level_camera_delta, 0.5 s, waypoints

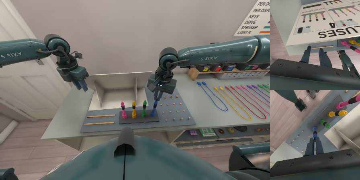R 114 356 293, 0 100 0, -90 0 44, 7. L -271 324 333, -1 100 1, 96 1 -29, 28. Base. Head -4 46. Camera 556, 0 71 70, 100 0 0

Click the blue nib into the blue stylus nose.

R500512500500500500493 B500500500 E501500
